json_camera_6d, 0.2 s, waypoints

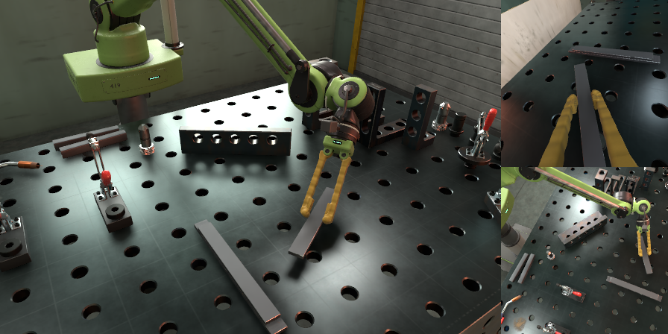R 137 93 786, -33 93 -16, -88 -25 39, 29. Camera 1419, -1 -83 -56
{"arm": {"position": [0.137, 0.093, 0.786], "rotation": [-0.326, -0.276, -0.904, -0.885, -0.248, 0.395], "gripper": 0.029}}

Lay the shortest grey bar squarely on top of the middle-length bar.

{"arm": {"position": [0.119, 0.089, 0.770], "rotation": [-0.228, -0.255, -0.940, -0.944, -0.179, 0.278], "gripper": 0.000}}
